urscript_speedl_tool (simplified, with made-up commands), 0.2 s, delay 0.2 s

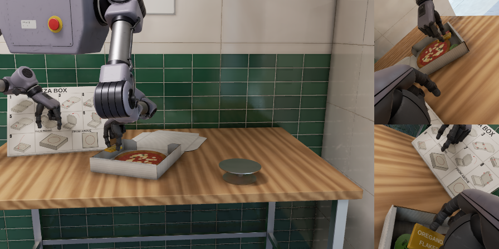R -275 416 1324, 1 100 0, -69 1 72, 18, tips 14 23 124, 22 68 125, 5 44 63, -12 43 55, -28 40 51. L -563 374 1463, -1 100 0, -99 -1 11, 49, tips 14 -3 124, 24 -90 126, 5 -43 74, -11 -40 66, -27 -38 59. Base. Camera 506, 0 24 97, 100 0 0

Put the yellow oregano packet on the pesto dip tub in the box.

right: speedl(in_tool([0.000, 0.000, 0.000, 0.00, 0.00, 0.00]), a=5)
right: rq_move(246)
right: set_thumb([0.000, 0.000, 0.000])
right: set_index([0.000, 0.000, 0.000])
right: set_middle([0.000, 0.000, 0.000])
right: set_ring([0.000, 0.000, 0.000])
right: set_little([0.000, 0.000, 0.000])
left: speedl(in_tool([0.000, 0.000, 0.000, 0.00, 0.00, 0.00]), a=5)
left: rq_move(127)
left: set_thumb([0.000, 0.000, 0.000])
left: set_index([0.000, 0.000, 0.000])
left: set_middle([0.000, 0.000, 0.000])
left: set_ring([0.000, 0.000, 0.000])
left: set_little([0.000, 0.000, 0.000])
set_base([0.000, 0.000, 0.00])
